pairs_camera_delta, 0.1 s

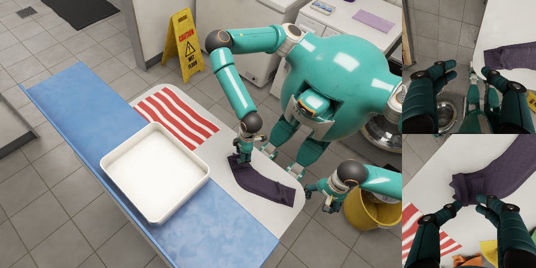R 161 86 1038, -3 52 85, 21 84 -51, 24, tips 0 -21 145, 12 20 147, -12 20 147. L 413 238 893, -2 56 83, -83 -47 30, 46, tips 0 32 146, 12 -31 146, -12 -31 147. Base. Camera 1809, 2 -55 -83

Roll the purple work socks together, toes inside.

R: position x=-1 y=-3 z=+1 rotation rx=-1.2 ry=+0.2 rz=-0.1 grip=+1 thumb thumb_x=+0 thumb_y=+0 thumb_z=+0 index index_x=+0 index_y=+0 index_z=+0 middle middle_x=+0 middle_y=+0 middle_z=+0 | L: position x=+0 y=+0 z=+0 grip=-1 thumb thumb_x=+0 thumb_y=+0 thumb_z=+0 index index_x=+0 index_y=-1 index_z=+0 middle middle_x=+0 middle_y=+0 middle_z=+0 | base forward=+0 left=+0 turn_left=+0.0
